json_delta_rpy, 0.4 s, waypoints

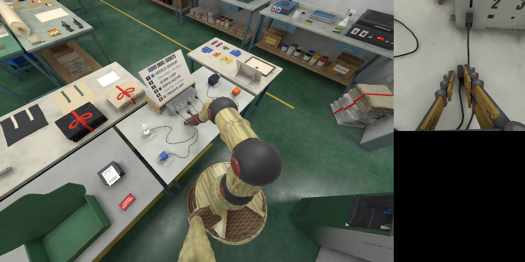R 649 11 29, 50 30 -81, 52 -85 1, 20. Base. Camera 39 166 992, 45 -19 -87, -38 -93 0

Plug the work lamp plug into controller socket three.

{"arm": {"position": {"x": -0.2, "y": -0.2, "z": 0.2}, "rotation": {"roll": 0.4, "pitch": -0.1, "yaw": 0.0}, "grip": 0.00}}
